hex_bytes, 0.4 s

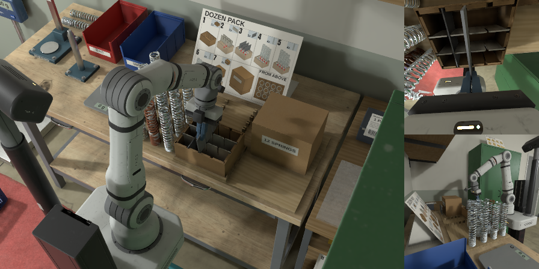R -56 1132 937, -14 96 -25, 87 0 -49, 2. Base. Camera 1300, -4 77 64, 100 5 0

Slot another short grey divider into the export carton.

84280584E801784800FFF800800800
